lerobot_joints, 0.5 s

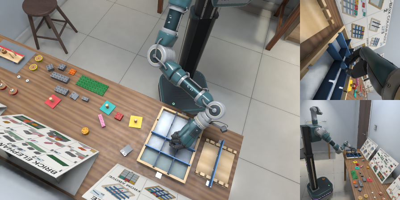R joints 34 23 -47 80 -15 -98 48, 576 -252 49, -21 -56 -80, 89 -46 8, 17, tips 15 31 124, 24 63 126, 6 63 125, -10 40 66, -21 39 60. Torso joints 739. Base. Camera 816 -410 901, -46 7 -89, 9 100 3
{"j1.pos": 34.3, "j2.pos": 23.0, "j3.pos": -46.9, "j4.pos": 80.0, "j5.pos": -14.6, "j6.pos": -98.4, "j7.pos": 48.0, "grip.pos": 18, "thumb_x.pos": 14.9, "thumb_y.pos": 30.8, "thumb_z.pos": 124.3, "index_x.pos": 23.7, "index_y.pos": 62.9, "index_z.pos": 125.6, "middle_x.pos": 6.1, "middle_y.pos": 62.9, "middle_z.pos": 124.9, "ring_x.pos": -10.0, "ring_y.pos": 40.3, "ring_z.pos": 66.1, "little_x.pos": -21.1, "little_y.pos": 38.8, "little_z.pos": 59.9, "t1.pos": 739.3, "forward.pos": 0.0, "left.pos": 0.0, "turn_left.pos": 0.0}

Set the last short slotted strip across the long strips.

{"j1.pos": 35.5, "j2.pos": 26.2, "j3.pos": -50.2, "j4.pos": 89.0, "j5.pos": -9.7, "j6.pos": -92.6, "j7.pos": 37.8, "grip.pos": 23, "thumb_x.pos": 15.0, "thumb_y.pos": 28.6, "thumb_z.pos": 124.3, "index_x.pos": 23.7, "index_y.pos": 65.1, "index_z.pos": 125.6, "middle_x.pos": 6.1, "middle_y.pos": 64.9, "middle_z.pos": 125.0, "ring_x.pos": -10.1, "ring_y.pos": 39.9, "ring_z.pos": 65.7, "little_x.pos": -20.8, "little_y.pos": 38.6, "little_z.pos": 59.8, "t1.pos": 739.5, "forward.pos": 0.0, "left.pos": 0.0, "turn_left.pos": 0.0}
